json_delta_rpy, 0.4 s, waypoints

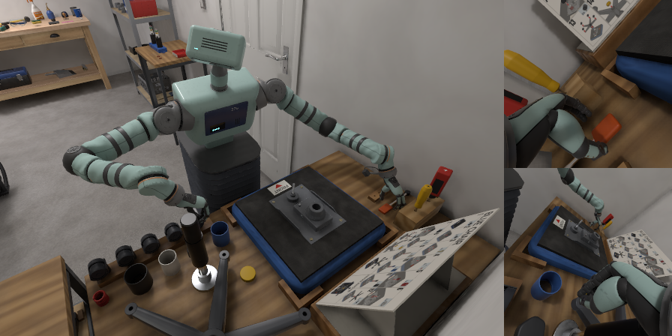R 478 -258 192, 0 0 -100, 43 90 0, 0, tips 10 36 103, 18 41 105, 3 42 105. L 660 449 39, 0 0 -100, -100 -9 0, 48, tips 13 -9 105, 18 -70 105, 4 -69 105. Base. Camera 1046 -361 839, -68 36 -64, 49 87 -3

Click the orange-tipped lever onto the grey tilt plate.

{"right": {"position": {"x": 0.2, "y": 0.1, "z": -0.1}, "thumb": {"thumb_x": -0.7, "thumb_y": 1.2, "thumb_z": -0.5}, "index": {"index_x": 0.1, "index_y": -2.0, "index_z": -0.2}, "middle": {"middle_x": 0.3, "middle_y": -0.3, "middle_z": -0.9}}, "left": {"position": {"x": -0.9, "y": -0.1, "z": -24.0}, "rotation": {"roll": 0.2, "pitch": 0.0, "yaw": 0.2}, "grip": 0.60, "thumb": {"thumb_x": 0.2, "thumb_y": 0.1, "thumb_z": 0.0}, "index": {"index_x": 0.0, "index_y": -0.2, "index_z": 0.0}, "middle": {"middle_x": 0.0, "middle_y": 0.6, "middle_z": 0.1}}, "base": {"forward": -0.1, "left": 0.2, "turn_left": 0.0}}
